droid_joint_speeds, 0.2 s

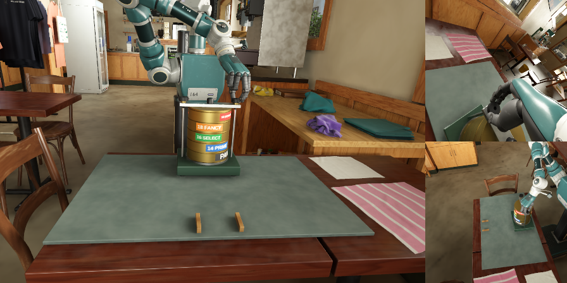R joints 148 21 -122 122 97 -49 77, 431 55 262, 0 -1 -100, 94 34 0, 22, tips 16 27 124, 25 61 125, 6 66 125, -10 43 56, -22 41 51. Torso joints 564. Base. Camera 1266 -282 412, -90 28 -33, 28 96 6

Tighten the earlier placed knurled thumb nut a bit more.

[0.00, 0.00, 0.00, 0.00, 0.00, 0.00, 0.00, 0.92, -0.002, -0.034, 0.016, 0.004, 0.023, 0.009, -0.001, 0.023, 0.014, 0.000, 0.000, 0.000, 0.000, 0.000, 0.000, 0.000, 0.000, 0.000, 0.00]
